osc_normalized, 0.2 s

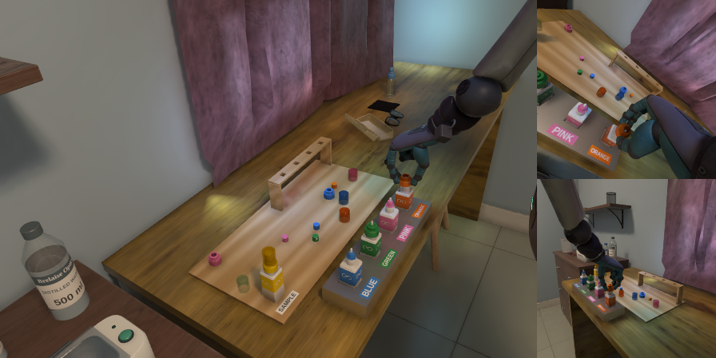R 403 -133 113, 0 0 -100, 100 0 0, 20, tips 15 27 124, 24 62 126, 6 63 125, -10 43 56, -22 42 51. Base. Camera 157 647 635, 54 -65 -54, -81 -59 -9

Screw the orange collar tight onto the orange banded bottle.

[-0.002, 0.002, -0.025, 0.000, 0.000, 0.000, 0.89, 0.000, 0.000, 0.000, 0.000, 0.000, 0.000, 0.000, 0.000, 0.000, 0.000, 0.000, 0.000, 0.000, 0.000, 0.000, 0.000, 0.000, 0.000]
